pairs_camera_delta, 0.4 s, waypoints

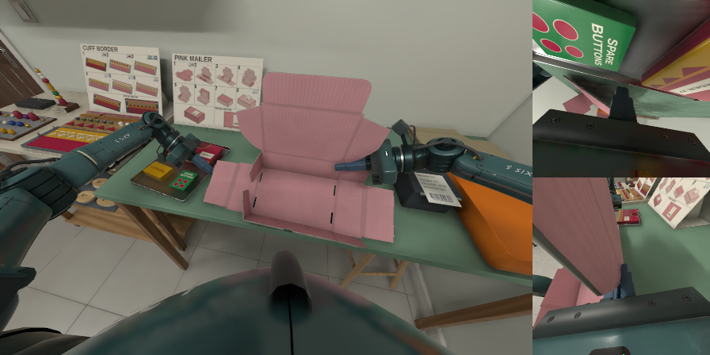R 201 -33 495, -88 8 48, 24 -79 57, 3. L -197 -29 623, 69 61 39, 26 -70 66, 0. Base. Head 5 46. Camera 460, 0 -70 -72

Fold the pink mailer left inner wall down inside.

R: position x=+2 y=+1 z=+15 rotation rx=-4.5 ry=-1.2 rz=+0.6 grip=-2 | L: position x=+35 y=+4 z=-21 rotation rx=-0.2 ry=-0.3 rz=-0.3 | base forward=+0 left=+0 turn_left=+0.0
